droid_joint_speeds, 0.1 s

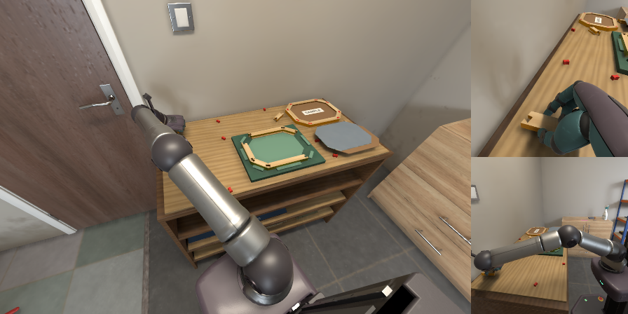R joints -18 65 -18 38 -32 69 130, 801 9 41, 50 -8 -86, -16 -99 1, 9, tips 16 30 124, 18 63 126, 6 44 71, -10 40 63, -21 39 57. Torso joints 538. Base. Camera 13 115 603, 59 -34 -73, -49 -87 0

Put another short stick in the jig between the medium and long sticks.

[0.02, -0.29, -0.04, 0.10, 0.05, 0.26, -0.07, 1.00, 0.000, 0.000, 0.000, 0.000, 0.000, 0.000, 0.000, 0.000, 0.000, 0.000, 0.000, 0.000, 0.005, 0.005, -0.011, 0.000, 0.000, 0.000, 0.00]
